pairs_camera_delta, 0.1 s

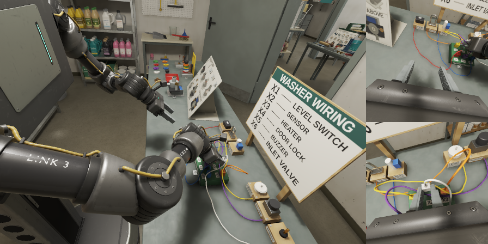R 162 159 719, 64 54 56, 15 62 -77, 19. L -53 -30 788, 64 53 55, 13 63 -76, 63. Base. Camera 638, 8 -78 -62

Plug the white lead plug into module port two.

R: position x=-2 y=+7 z=+5 rotation rx=+0.0 ry=-0.1 rz=+0.0 grip=-19 | L: position x=+0 y=+0 z=+0 | base forward=+0 left=+0 turn_left=+0.0
